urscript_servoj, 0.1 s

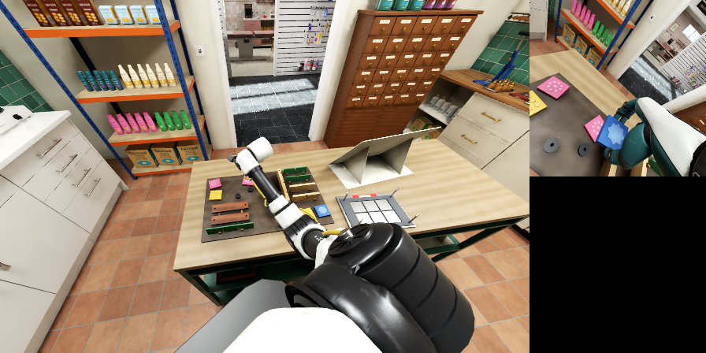R joints 23 19 92 5 -79 22, 547 -389 121, 1 0 -100, 92 -39 1, 51, tips 15 14 124, 24 80 125, 6 80 125, -10 42 56, -22 42 51. Torso joints 429. Base. Head -40 46. Camera 55 -57 693, 53 -45 -72, -64 -77 0
servoj([0.3962, 0.3400, 1.5987, 0.0955, -1.3740, 0.3784])
rq_move(119)
set_thumb([0.015, 0.014, 0.124])
set_index([0.024, 0.080, 0.125])
set_middle([0.006, 0.080, 0.125])
set_ring([-0.010, 0.042, 0.056])
set_little([-0.022, 0.042, 0.051])
set_torso([0.429])
set_base([0.000, 0.000, 0.0000])
set_head([-0.6985, 0.7986])

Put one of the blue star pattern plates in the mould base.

servoj([0.2166, 0.5557, 1.7697, 0.3408, -1.3496, 0.3827])
rq_move(159)
set_thumb([0.015, 0.028, 0.122])
set_index([0.023, 0.074, 0.125])
set_middle([0.006, 0.072, 0.123])
set_ring([-0.011, 0.043, 0.056])
set_little([-0.021, 0.042, 0.051])
set_base([0.000, 0.000, 0.0005])
